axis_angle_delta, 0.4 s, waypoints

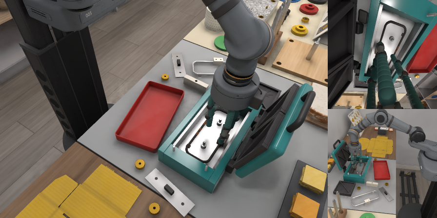R 658 -70 68, 0 1 -100, -53 -85 0, 56. Base. Camera 748 -508 647, -35 54 -77, 84 55 1

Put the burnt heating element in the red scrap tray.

position: 0.0 0.1 -2.4; rotation: -0.11 -0.36 0.93 0.1
